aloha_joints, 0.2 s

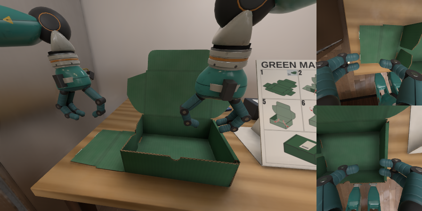R joints 100 47 -92 107 -96 70 -7, 450 -75 112, 16 0 -99, 0 -100 0, 42, tips 0 -31 130, 12 29 130, -12 29 131. L joints 58 63 -44 98 -96 91 -48, 470 266 103, -1 -14 -99, -2 -99 14, 42, tips 0 30 129, 12 -29 131, -12 -29 130. Torso joints 480. Base. Head 8 23. Camera 200 13 271, 91 13 -39, 14 -99 0
[1.019, 1.095, -0.764, 1.709, -1.680, 1.586, -0.845, 0.33, 0.000, 0.030, 0.129, 0.012, -0.029, 0.131, -0.012, -0.029, 0.130, 1.737, 0.815, -1.602, 1.869, -1.679, 1.224, -0.127, 0.33, 0.000, -0.031, 0.130, 0.012, 0.029, 0.130, -0.012, 0.029, 0.131, 0.480, 0.000, 0.000, 0.000, 0.139, 0.401]

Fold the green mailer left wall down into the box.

[0.994, 1.088, -0.774, 1.705, -1.701, 1.557, -0.854, 0.33, 0.000, 0.030, 0.130, 0.012, -0.028, 0.131, -0.012, -0.028, 0.130, 1.702, 0.705, -1.582, 1.678, -1.537, 1.256, -0.268, 0.33, 0.000, -0.031, 0.130, 0.012, 0.029, 0.130, -0.012, 0.029, 0.131, 0.480, 0.000, 0.000, 0.000, 0.137, 0.401]
